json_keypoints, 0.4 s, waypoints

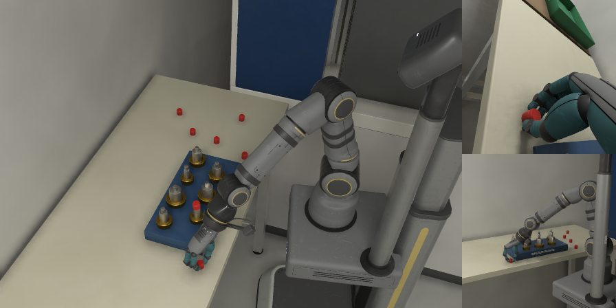R 394 264 16, 0 0 -100, 73 69 0, 11, tips 13 28 104, 20 52 105, 5 51 105. Base. Camera 254 1010 1118, 7 -72 -69, -99 -12 2
{"arm": {"points": [393.9, 263.5, 136.3, 382.9, 253.1, 16.3, 405.6, 274.5, 16.4], "thumb": [13.4, 27.5, 104.2], "index": [20.0, 51.6, 104.7], "middle": [5.1, 51.0, 105.1]}, "base": [0.0, 0.0, 0.000]}

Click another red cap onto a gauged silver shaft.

{"arm": {"points": [401.3, 256.9, 186.1, 394.1, 250.5, 66.1, 409.3, 263.5, 66.2], "thumb": [14.4, 43.5, 98.3], "index": [18.6, 44.3, 102.4], "middle": [5.3, 43.0, 101.1]}}
